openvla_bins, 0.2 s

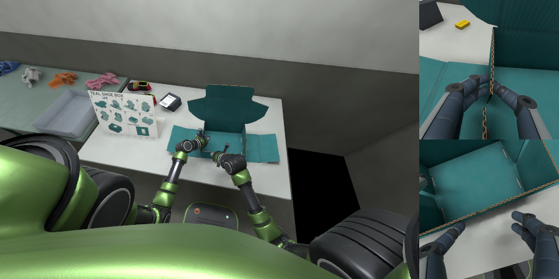R 76 109 820, 16 12 98, 93 33 -19, 80, tips 0 -51 145, 12 47 147, -12 47 147. L -43 -25 943, 10 -34 94, 99 11 -6, 0, tips 0 8 145, 12 -6 147, -12 -6 145. Base. Camera 1648, 0 -50 -86

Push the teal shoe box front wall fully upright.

128 128 128 128 128 128 160 128 129 129 128 128 128 128 128 128 128 128 128 128 128 128 0 128 128 128 128 128 128 128 127 129 128 128 128
